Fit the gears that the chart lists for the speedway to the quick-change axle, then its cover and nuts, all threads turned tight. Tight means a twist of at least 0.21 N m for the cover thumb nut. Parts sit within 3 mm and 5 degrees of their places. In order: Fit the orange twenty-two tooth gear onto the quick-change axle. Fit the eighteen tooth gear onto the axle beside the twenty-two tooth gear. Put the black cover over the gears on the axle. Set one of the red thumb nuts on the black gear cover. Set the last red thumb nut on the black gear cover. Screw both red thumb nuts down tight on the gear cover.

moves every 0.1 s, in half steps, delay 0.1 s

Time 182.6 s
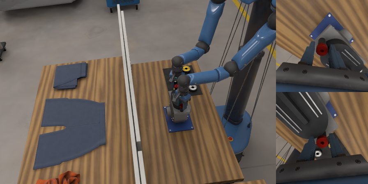C546 R543840583500600500403500525038e594800641 L548840538500600500431500572038e624784562

R500500500500396500500 L500498500500396500500
R500498500500396500500 L500500500500396500500
R500498500500396500500 L500500500500396500500
R501500502500396500500 L500500500500396500500
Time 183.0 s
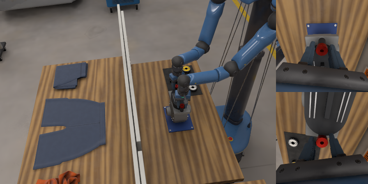C546 R543840583500600500414500448038e594800641 L548840538500600500400500500038e624784562

R501500502500394500500 L500498500500396500500
R500500500500396500500 L503498501500396500500
R500500500500396500500 L503498501500396500500
R500498500500394500500 L500500500500394500500
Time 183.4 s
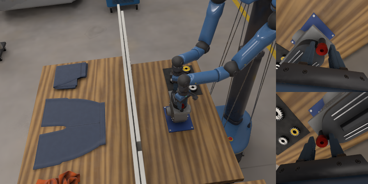C546 R543840583500600500488500401038e595800641 L548840538500600500438500422038e624785562

R500498500502396499500 L500500500500396500500
R500498500502396499500 L500500500500396500500
R501500502500396500500 L500500500500396500500
R501500502500396500500 L500498500500396500500
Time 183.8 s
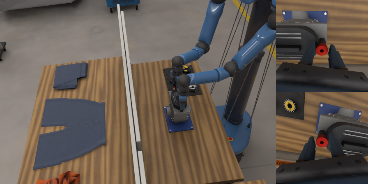C546 R543840583500600501555500416038e594800641 L548840538500600500503500400038e624785562

R500498500500402500462 L501498502500402500462
R500498500500436500500 L500498500500436500500
R500500500500474500500 L500500500500474500500
R500500500500492500500 L500500500500492500500
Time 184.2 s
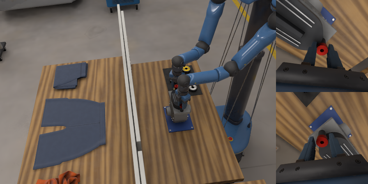C546 R543840583500600500592500461038e594800641 L548840538500600500558500418029e624784562

hold
hold
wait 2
R500500500500546500500 L500500500500546500500
R500500500500594500500 L500500500500592500500
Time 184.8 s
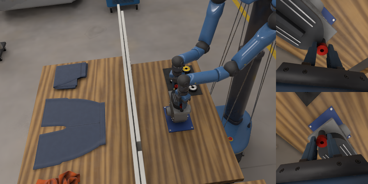C546 R543840583500600500586500450028e594800641 L548840538500600500547500412029e624784562

R500500500500608500500 L500500500500608500500
R500500500500608500500 L500500500500608500500
R500500500500608500500 L500500500500608500500
R500500500500608500500 L500500500500608500500
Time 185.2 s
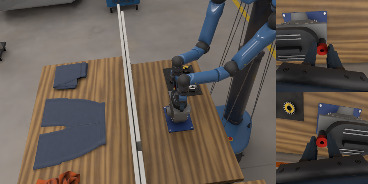C546 R543840583500600500531500405028e594800641 L548840538500600500477500403029e624784562

R500500500500610500500 L500500500500610500500
R500500500500608500500 L500500500500608500500
R500500500501608502500 L500500500500608500500
R500500500501608502500 L500500500500608500500
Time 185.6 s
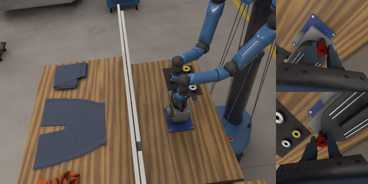C546 R543840583500600500451500413028e594800641 L548840538500600500413500451029e624785562

R500500500500608500500 L500500500500608500500
R500500500500610500500 L500500500500610500500
R500500500500610500500 L500500500500610500500
R500500500500604500500 L500500500500602500500
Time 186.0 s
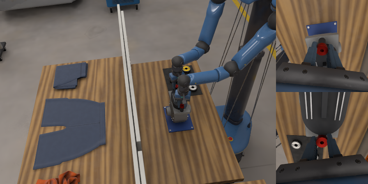C546 R543840583500600500403500477029e594800641 L548840538500600500405500531029e624784562

R501500502500564500500 L500500500500566500500
R501500502500522500500
hold
hold
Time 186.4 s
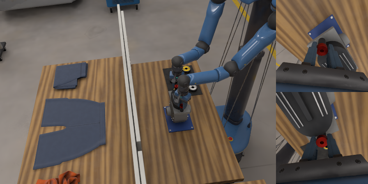C546 R543840583500600500401500515028e594800641 L548840538500600500424500565029e624784562

R500500500500532500500 L500500500500530500500
R500500500500556500500 L500500500500554500500
R500498500500540500500 L503500501500538500500
L503500501
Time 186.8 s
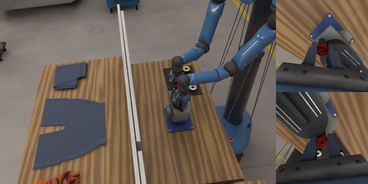C546 R543840583500600500408500538029e594800641 L548840538500600500441500580029e624784562

L503500501500504500500
R500498500501502502500
hold
hold
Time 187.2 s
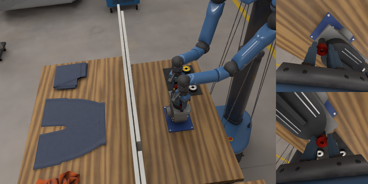C546 R543840583500600501409500541029e594800641 L548840538500600500443500582029e624784562

R500498500500500500517 L503500501500502500517
hold
hold
L500498500
hold
